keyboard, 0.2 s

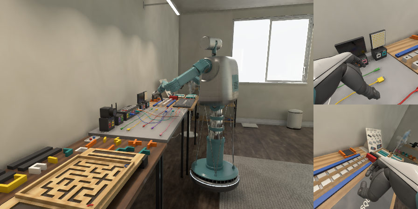R 271 248 2404, -42 90 -2, -6 0 100, 9, tips 18 30 106, 18 64 108, 6 43 74. L 4 320 2048, 14 87 46, 96 0 -29, 57, tips 15 3 125, 16 -96 126, 6 -44 74. Base. Camera 436, 0 18 98, 100 0 0

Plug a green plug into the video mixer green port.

L> a16 f19 w4 x14 thumb 0 -5 -6 index 0 8 -9
